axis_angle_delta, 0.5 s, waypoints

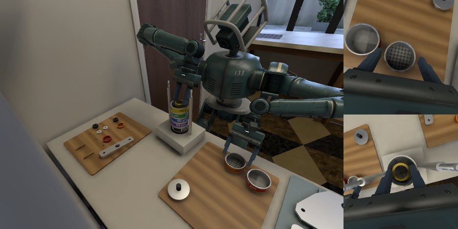R 391 -115 214, 41 -11 -91, -27 -96 -1, 41. L 439 159 58, 57 -10 -81, -18 -98 0, 87. Base. Camera 914 168 573, -69 -43 -59, -50 86 -4

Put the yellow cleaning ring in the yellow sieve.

right position: 0.0 0.0 -1.9; rotation: -0.09 0.88 0.47 0.1; gripper: 3.5
left position: -0.1 0.0 -2.3
base: 0.0 0.0 0.0
